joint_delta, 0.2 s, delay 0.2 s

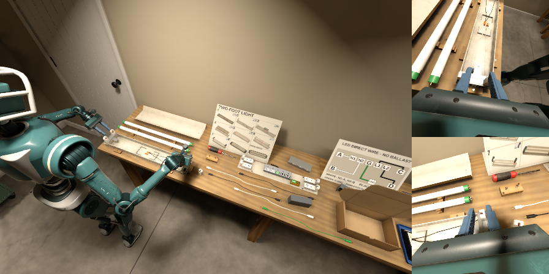R joints -10 32 44 103 -124 71 -29, 412 -557 119, 75 -1 -66, 0 -100 1, 25. L joints 34 43 -51 110 -94 61 -46, 393 53 103, -1 -75 -66, -100 0 1, 38. Torso joints 488. Base. Camera -159 -888 1050, 61 23 -76, 37 -93 1

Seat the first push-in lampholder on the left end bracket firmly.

L519452493389518507426500
